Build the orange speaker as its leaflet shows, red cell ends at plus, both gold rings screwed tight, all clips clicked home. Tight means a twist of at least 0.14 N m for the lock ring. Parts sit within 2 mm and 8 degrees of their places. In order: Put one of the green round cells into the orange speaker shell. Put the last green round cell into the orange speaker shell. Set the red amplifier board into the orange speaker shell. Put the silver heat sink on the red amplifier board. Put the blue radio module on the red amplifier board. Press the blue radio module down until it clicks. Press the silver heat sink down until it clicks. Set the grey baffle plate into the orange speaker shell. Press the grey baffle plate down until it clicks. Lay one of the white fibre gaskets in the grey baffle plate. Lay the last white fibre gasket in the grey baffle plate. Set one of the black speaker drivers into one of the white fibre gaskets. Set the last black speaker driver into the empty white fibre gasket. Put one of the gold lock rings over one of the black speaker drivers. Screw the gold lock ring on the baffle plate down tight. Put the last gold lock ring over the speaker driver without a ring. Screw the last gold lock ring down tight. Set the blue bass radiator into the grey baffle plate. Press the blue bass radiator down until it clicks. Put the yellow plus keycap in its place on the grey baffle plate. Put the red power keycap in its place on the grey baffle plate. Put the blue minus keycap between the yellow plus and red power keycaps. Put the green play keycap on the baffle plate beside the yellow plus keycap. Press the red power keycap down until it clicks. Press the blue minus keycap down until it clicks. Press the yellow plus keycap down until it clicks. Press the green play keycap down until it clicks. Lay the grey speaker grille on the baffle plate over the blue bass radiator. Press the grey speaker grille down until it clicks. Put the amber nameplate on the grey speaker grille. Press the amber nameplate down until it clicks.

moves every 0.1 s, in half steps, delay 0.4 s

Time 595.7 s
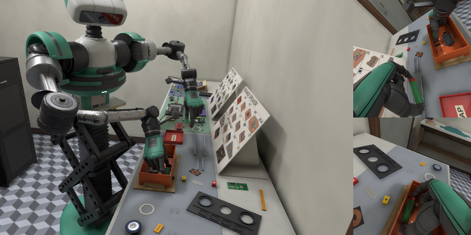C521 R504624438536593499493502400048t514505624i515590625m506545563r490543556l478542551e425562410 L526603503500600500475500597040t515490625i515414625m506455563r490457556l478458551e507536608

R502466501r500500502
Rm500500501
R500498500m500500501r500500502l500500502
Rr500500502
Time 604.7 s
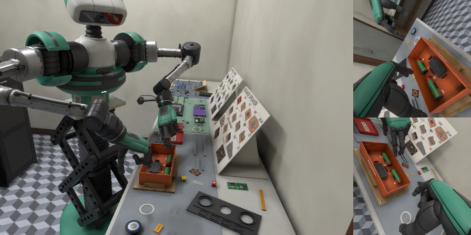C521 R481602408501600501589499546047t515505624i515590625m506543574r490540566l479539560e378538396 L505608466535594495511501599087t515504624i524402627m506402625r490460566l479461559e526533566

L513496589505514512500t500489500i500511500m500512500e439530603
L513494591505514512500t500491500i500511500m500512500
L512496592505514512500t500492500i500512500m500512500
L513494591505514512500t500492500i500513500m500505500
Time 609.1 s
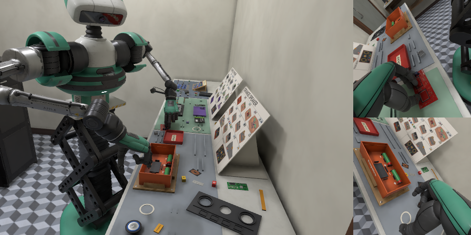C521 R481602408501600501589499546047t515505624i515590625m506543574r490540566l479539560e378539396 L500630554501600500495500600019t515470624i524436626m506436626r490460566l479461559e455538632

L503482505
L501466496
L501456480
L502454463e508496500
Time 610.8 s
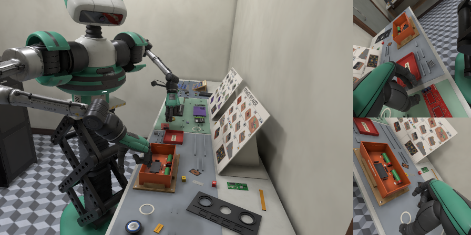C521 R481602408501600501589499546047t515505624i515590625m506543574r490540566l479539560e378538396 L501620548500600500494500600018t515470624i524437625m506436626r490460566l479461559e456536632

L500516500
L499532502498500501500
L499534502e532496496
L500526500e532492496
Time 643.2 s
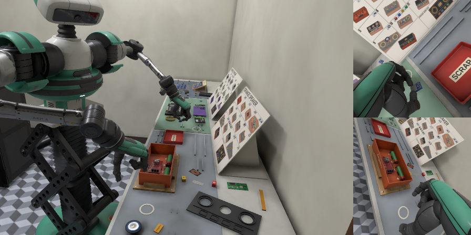C521 R479602400500600501579499561047t515505624i515590625m506543574r490540566l479539560e380539370 L518621545498600502406497534004t518467606i519441608m506456563r490458557l478459552e446539614

L455486382500526500500e593496438
L454486382498526499500
L455486382498526499500
L454486382498526499500
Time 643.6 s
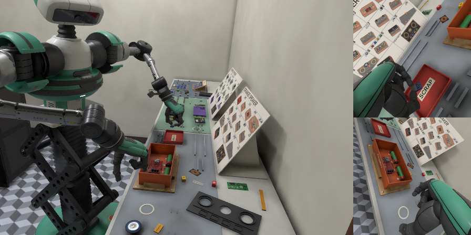C521 R479602400500600501579499561047t515505624i515590625m506543574r490540566l479539560e380539370 L507618520499600501414498551005t518467606i519441608m506455563r490457556l478458551e460539608

L454484380498526499500e576498396
L454486382498526501500e565496389
L456486387498526499500e553496390
L459486393498524499500e539500395
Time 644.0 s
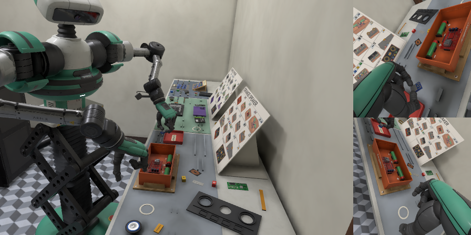C521 R479602400500600501579499561047t515505624i515590625m506543574r490540566l479539560e380538370 L497616495499600501425499566005t518467606i519441608m506455563r490457556l478458551e480539593

L463488409498520499500e527500410
L470490428498516499500e517500430
L484494460498510499500
L495498486
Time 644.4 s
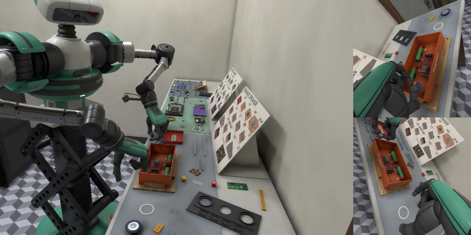C521 R479602400500600501579499561047t515505624i515590625m506543574r490540566l479539560e380538370 L488613471500600501439499579005t518467606i519441608m506455563r490457556l478458551e493538570

hold
hold
hold
hold
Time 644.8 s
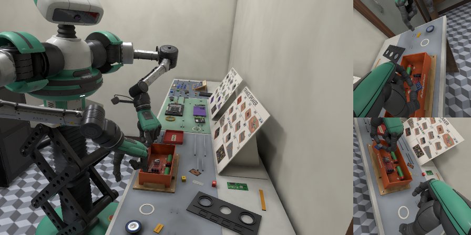C521 R479602400500600501579499561047t515505624i515590625m506543574r490540566l479539560e380539370 L481611455500600501449500586005t518467606i519441608m506455563r490457556l478458551e498538554

L499500502
hold
hold
hold
hold
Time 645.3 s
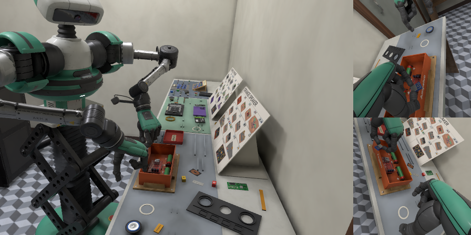C521 R479602400500600501579499561047t515505624i515590625m506543574r490540566l479539560e380539370 L481611455500600500449500586005t518467606i519441608m506455563r490457556l478458551e498538554

B501494507
B504485520
B507474535
B510464548
B512455559
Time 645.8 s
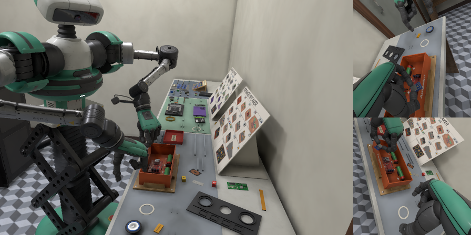C521 R479602400500600501579499561047t515505624i515590625m506543574r490540566l479539560e380539370 L481611455500600500449500586005t518467606i519441608m506455563r490457556l478458551e497538555

B514449567
B516445573
B517444576
B517444576
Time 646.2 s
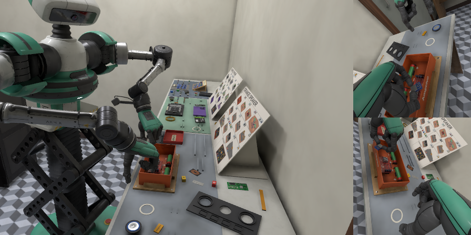C521 R488602399500600501572499570047t515505624i515590625m506543574r490540566l479539560e390539360 L484611454500600500440500580005t518467606i519441608m506455563r490457556l478458551e490538554

B516447572
B515451565
B512458556
B509466545
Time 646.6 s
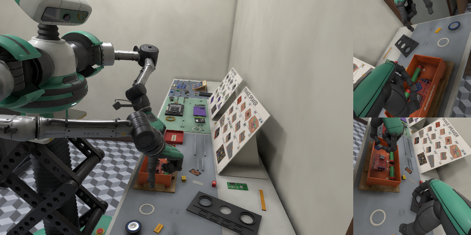C521 R504602397500600501555499583047t515505624i515590625m506543574r490540566l479539560e416539339 L488611449500600500424500565005t518467606i519441608m506455563r490457556l478458551e474538550

B506476532
B503487518
hold
hold
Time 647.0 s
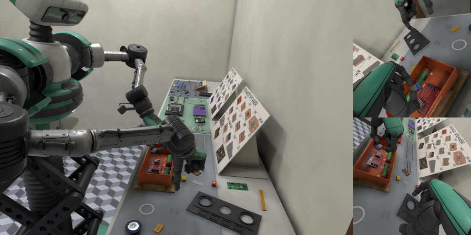C521 R518602398499600502539499592047t515505624i515590625m506543574r490540566l479539560e444539324 L493611447500600500414500550005t518467606i519441608m506455563r490457556l478458551e460538543

hold
hold
hold
R463500490500526500500 L504532499503500513500
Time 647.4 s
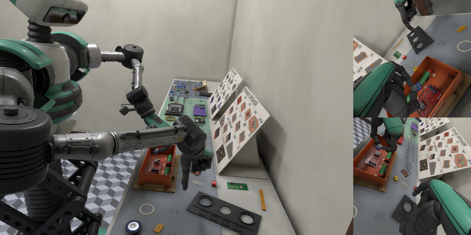C521 R521602399499600502535499594047t515505624i515590625m506543574r490540566l479539560e453539321 L494611447500600500411500546005t518467606i519441608m506455563r490457556l478458551e455538540

R425500486498548499500 L506562502503498528500
R412498488498554499500 L504566501502498530500
R428496491500546500500 L502550501501498521500
R458498495500528500500 L502528501501500513500
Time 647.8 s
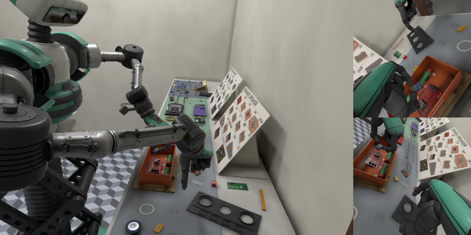C521 R521602399500600501535499594047t515505624i515590625m506543574r490540566l479539560e453539321 L494611447500600500411500546005t518467606i519441608m506455563r490457556l478458551e455538540

Le503498497
L502500501
hold
L500500500
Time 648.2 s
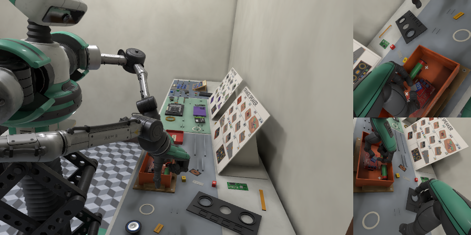C521 R505602396500600501567499575047t515505624i515590625m506543574r490540566l479539560e438538314 L494624447481598502413482545005t518467606i519441608m506455563r490457556l478458551e458543536

L498506499501500496500
L500512500504500493500
L499516502506500491500
L499516502506496491500
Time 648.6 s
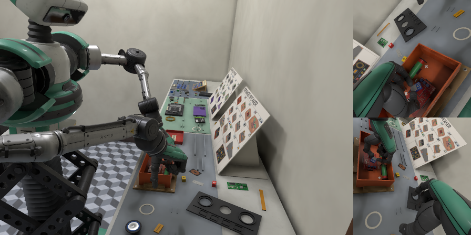C521 R504602396500600500568500573047t515505624i515590625m506543574r490540566l479539560e436538313 L495625447480598503413481545005t518467606i519441608m506455563r490457556l478458551e459542535

L498512501504484495500
L496508501503470497500
L495504503501464498500e506512487
L493504502500462500500
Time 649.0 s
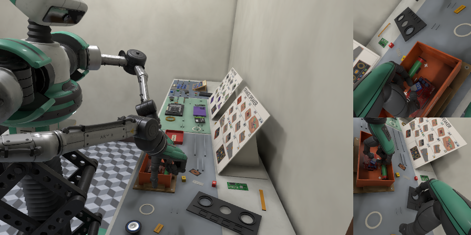C521 R504602396500600500568500574047t515505624i515590625m506543574r490540566l479539560e436538313 L495627448485599505412484545005t518467606i519441608m506455563r490457556l478458551e459544534

L495506503500466500500
L496508501502472501500
L498504499502484501500
L498502499500494500500
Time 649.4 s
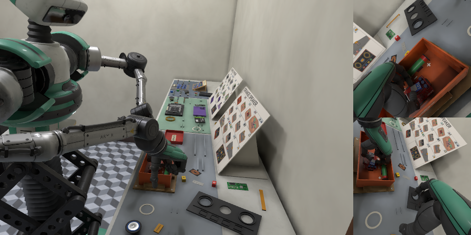C521 R504602396500600500568500574047t515505624i515590625m506543574r490540566l479539560e436538313 L494629448486599503404485525005t518467606i519441608m506455563r490457556l478458551e460547532

hold
hold
L500498500502502499500
L501496498503502497500
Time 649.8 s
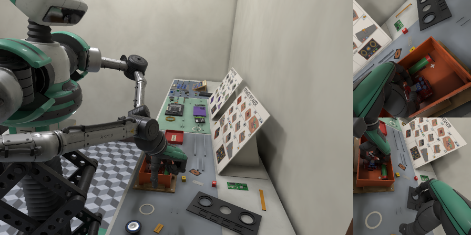C521 R504602396500600500568500574047t515505624i515590625m506543574r490540566l479539560e436538313 L494630448485599501402485509005t517467607i519441607m506455563r490457556l478458551e461549530

L499498498503492497500
L498502499501482498500
L498504499500484500500
hold
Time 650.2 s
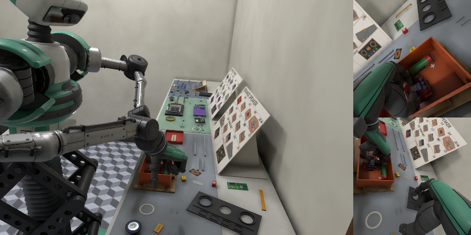C521 R504602396500600500568500574047t515505624i515590625m506543574r490540566l479539560e436538313 L494630448485599502402485509005t517467607i519441607m506455563r490457556l478458551e461549530

L498502499501498498500
hold
hold
L498502499500502500500t501498499i501504499
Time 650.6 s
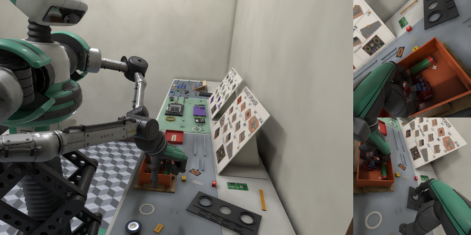C521 R504602396500600500568500574047t515505624i515590625m506543574r490540566l479539560e436538313 L494630448486599501401486500005t517467607i519441607m506455563r490457556l478458551e461551528

Lt500499500i500501500
L501502498499502498500t500501500i500499500
L501502498499502498500i500498500
Lt500501500i500498500
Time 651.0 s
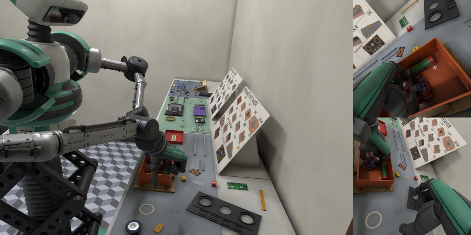C521 R504602396500600500568500574047t515505624i515590625m506543574r490540566l479539560e436538313 L494630448486599501401486500005t517467607i519441607m506455563r490457556l478458551e462551528

L500500500
L500494500t500501500
L500486500501506498500
L502482499501530498500e498474514
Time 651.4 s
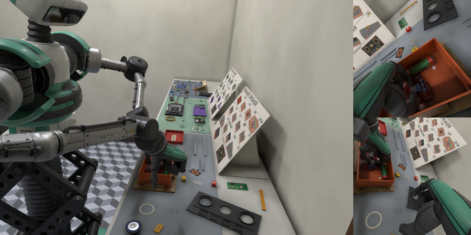C521 R504602396500600500568500574047t515505624i515590625m506543574r490540566l479539560e436538313 L494630447486599501401486501006t516469607i519440607m506455563r490457556l478458551e461551529

L505482497500554500500e494464523
L505468497500554500500i499499500m500501503r500501502l500501501e491462525
L503450497498542499500t501499499m500501506e489460524
L501446498497542495500r500503504l501502505e487460525
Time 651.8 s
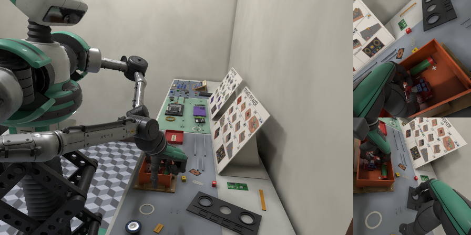C521 R504602396500600500568500574047t515505624i515590625m506543574r490540566l479539560e436538313 L494628447487599501401487505007t517469607i519439607m506455563r490457556l478458551e461550529

L499452498494552490500i500499500m500500506r500502506l500500504e479466532
L496466499491562489500m500500505l501501503e474472536
L496476499489568489500m500500505r500500504l500500502e475472532
L496484501486572490500m500500502r500500502e479468525
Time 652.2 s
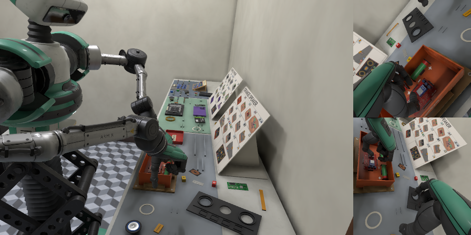C521 R504602396500600500568500574047t515505624i515590625m506543574r490540566l479539560e436538313 L495621447489599506409487540007t517469607i518438607m506457567r490458557l478459552e460543533

L496484499486572492500m500500502r500500502l500500502e489456509
L500484500485562494500r500500502
L502486501487552494500r500500502l501500502e491508510
L501490502486552496500e485558519
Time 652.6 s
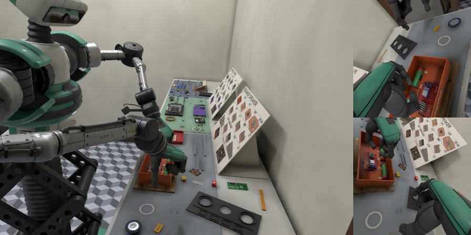C521 R504602396500600500568500574047t515505624i515590625m506543574r490540566l479539560e436538313 L494614447499600503436497577006t517468606i518437607m506457573r490460563l478460556e455536540

L499488504486560498500e484590514
L499486504484564500500l500501501
L500490500488544499500
L499496498494518498500
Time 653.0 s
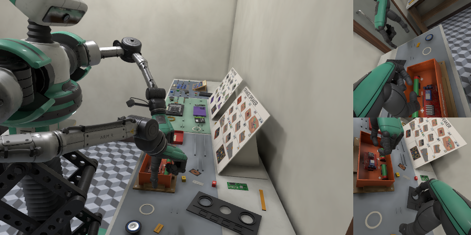C521 R504602396500600500568500574047t515505624i515590625m506543574r490540566l479539560e436538313 L494611446503600493474508596006t517468606i518437607m506457574r490460566l478460558e453531542

hold
hold
hold
hold
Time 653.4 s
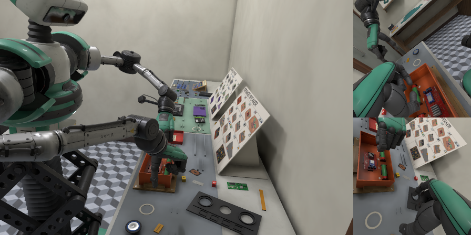C521 R504602396500600500568500574047t515505624i515590625m506543574r490540566l479539560e436538313 L495609446499599484509516598006t517468606i518437607m506457574r490460566l478461559e451545543

Lt504499501i499497503m500500501
Lt524487502i498478510m499499514r500501505l501500501
Lt542470495i501448507m497470546r498491534l500501513
Lt543453482i506432491m497418544r494449554l492478540
Lt523446470i509444482m499398515r493406532l481436538
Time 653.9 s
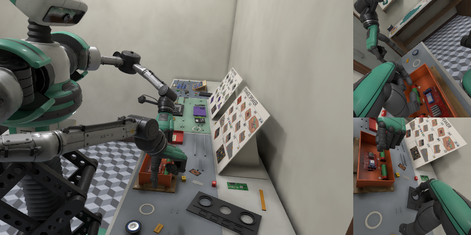C521 R504602396500600500568500574047t515505624i515590625m506543574r490540566l479539560e436538313 L494609446499599484509517598006t517468606i518437607m506457574r490460566l478461559e451546543

Lt497453470i509469482m501422486r494405498l479421514
Lt486470480i505490491r498441477l486441490
Lt489488493i501501501m500493494r500481486l497482491
Lt496505504i494521517m499521513r500503502l500496497
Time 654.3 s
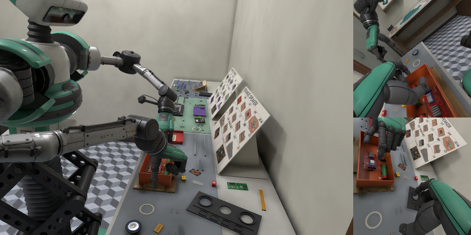C521 R504602396500600500568500574047t515505624i515590625m506543574r490540566l479539560e436538313 L494609446499599484509516598019t558443604i518388616m504430620r488451601l479461576e451546543

Lt496522511i490552527m499568516r502548521l502516508
Lt487536512i492578521m501596483r506591502l511555506
Lt475545503i497568507m503578455r507591464l518574478
Lt472539498i500539498m502537454r505555451l514556460
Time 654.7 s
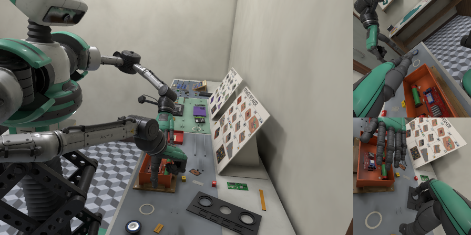C521 R504602396500600500568500574047t515505624i515590625m506543574r490540566l479539560e436538313 L494609446499599484509516598026t557396574i526360601m504352607r482357600l459385592e451546543

Lt480524495r502515466l510522462
Lt488513497i500506498m500501492
Lt496503497r500500494l501500495
L500516500t498501498r500500495l500500498
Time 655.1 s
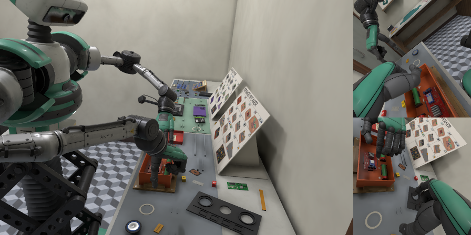C521 R504602396500600500568500574047t515505624i515590625m506543574r490540566l479539560e436538313 L494609446499599484509516598000t547422587i516423629m505438612r487428616l466422603e451546543

L500546500498500501500t499500498
L499564502
L499562502
L500546500t499499498i500498501
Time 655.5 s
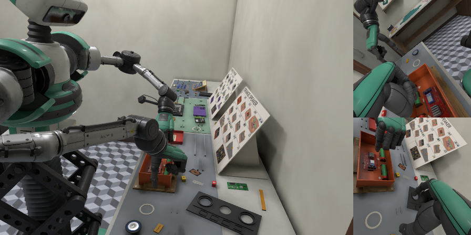C521 R504602396500600500568500574047t515505624i515590625m506543574r490540566l479539560e436538313 L494609446499599484509516598000t522456583i517452625m506456575r490460570l478462561e451546543

L500530500i500498501e504508493
L499522502
L500522500
L500526500
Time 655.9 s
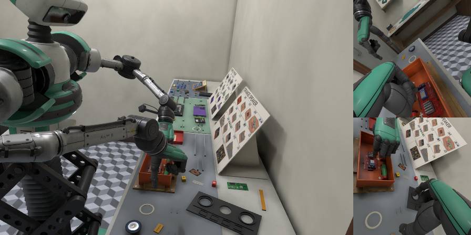C521 R504602396500600500568500574047t515505624i515590625m506543574r490540566l479539560e436538313 L494620446498598482509518598000t522457582i517454624m506456574r490460566l478462560e451552542

L499536502
L499538504i499498501
hold
L500530506
